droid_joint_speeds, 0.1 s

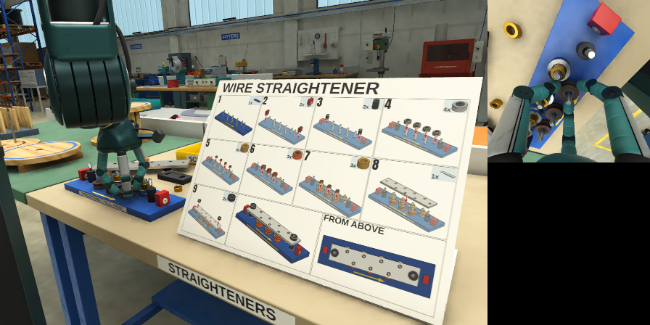R joints -101 -6 102 -37 -80 -112, 87 297 36, 0 0 -100, -82 -57 0, 31, tips 0 -24 153, 20 12 153, -21 12 153. Torso joints 843. Base. Camera 134 -462 295, 28 92 -28, 95 -30 -5

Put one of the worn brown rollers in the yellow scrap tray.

[0.00, -0.01, 0.24, 0.02, -0.18, -0.14, 0.91, 0.000, 0.020, -0.023, -0.033, -0.012, -0.021, 0.029, -0.019, -0.022, 0.000, 0.000, 0.000, 0.00]
